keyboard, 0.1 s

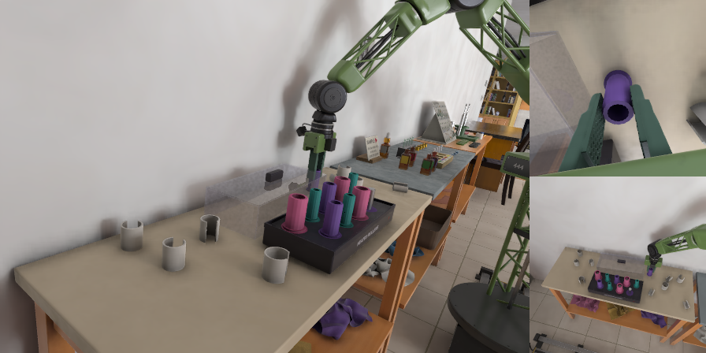R 183 291 1001, 0 100 0, 60 0 80, 30. Base. Camera 332, 3 29 96, 99 -11 0

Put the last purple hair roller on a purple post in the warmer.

> r13 x6
